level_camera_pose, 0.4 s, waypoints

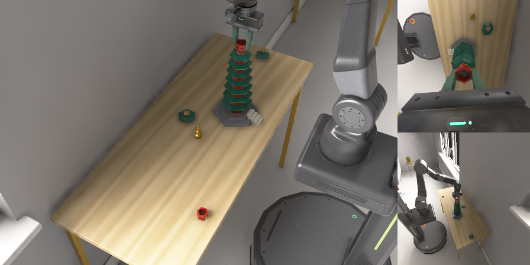R 141 836 1149, 0 100 0, -87 0 49, 35. Base. Camera 1852, 0 74 67, 100 0 0
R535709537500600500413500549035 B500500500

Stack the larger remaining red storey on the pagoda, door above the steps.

R535713537500600500413500549027
